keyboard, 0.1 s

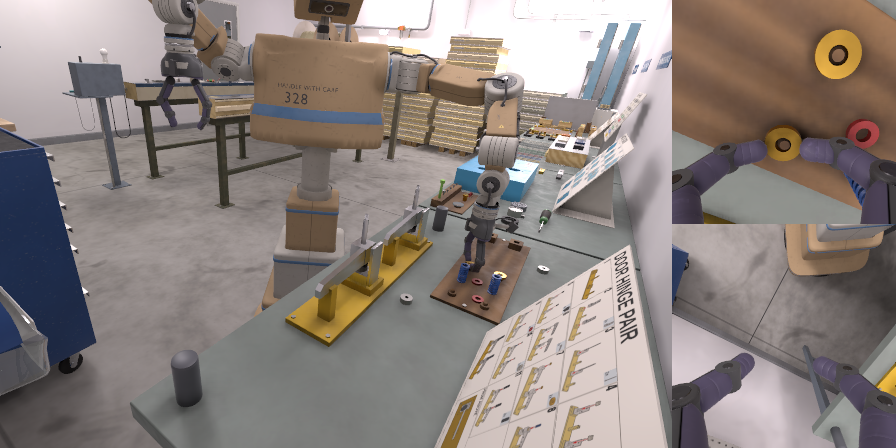R -340 164 864, 0 100 0, 99 0 -13, 50, tips 0 -33 146, 0 33 147. L 395 473 816, 0 100 0, -8 0 -100, 24, tips 0 20 131, 0 -21 132. Base. Camera 1311, 3 42 91, 100 -8 0

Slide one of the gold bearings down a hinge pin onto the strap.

L> x3
